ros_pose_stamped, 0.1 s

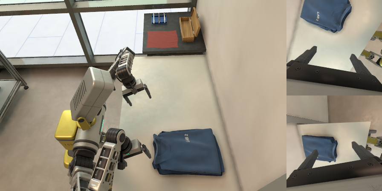R 316 -198 1088, 32 -8 -94, -93 -22 -30, 109. L 314 143 1088, 33 -13 -93, -93 -22 -30, 109. Base. Camera 409 -516 1959, -7 62 -78, 100 4 -6
right_pose: {position: {x: 0.3159, y: -0.1976, z: 1.0882}, orientation: {x: -0.767, y: 0.620, z: -0.151, w: 0.071}}
right_gripper: {position: 0.1091}
left_pose: {position: {x: 0.3136, y: 0.1427, z: 1.0885}, orientation: {x: -0.762, y: 0.622, z: -0.172, w: 0.054}}
left_gripper: {position: 0.1085}
base: {forward: 0.0000, left: 0.0000, turn_left: 0.000}

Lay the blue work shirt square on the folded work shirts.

right_pose: {position: {x: 0.3094, y: -0.1996, z: 1.0922}, orientation: {x: -0.772, y: 0.613, z: -0.151, w: 0.074}}
left_pose: {position: {x: 0.3060, y: 0.1478, z: 1.0925}, orientation: {x: -0.766, y: 0.617, z: -0.170, w: 0.057}}
base: {forward: -0.0001, left: 0.0000, turn_left: 0.000}
